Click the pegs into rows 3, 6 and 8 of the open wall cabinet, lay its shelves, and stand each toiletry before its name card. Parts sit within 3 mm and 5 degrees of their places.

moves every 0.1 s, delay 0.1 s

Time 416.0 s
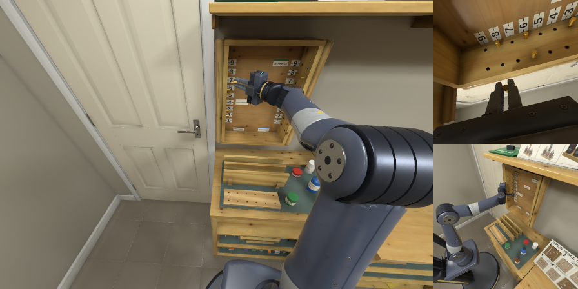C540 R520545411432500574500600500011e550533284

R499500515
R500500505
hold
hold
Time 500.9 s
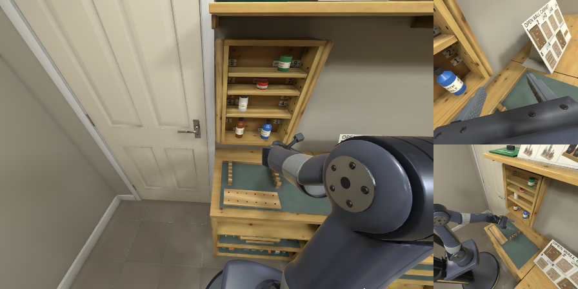C540 R588608370567543561567500426079e547528271

hold
hold
hold
hold
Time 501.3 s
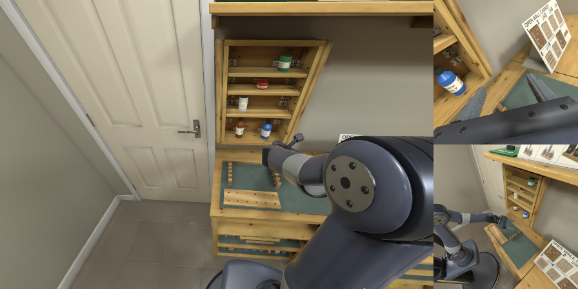C540 R588608370567543561567500426079e547528271

done
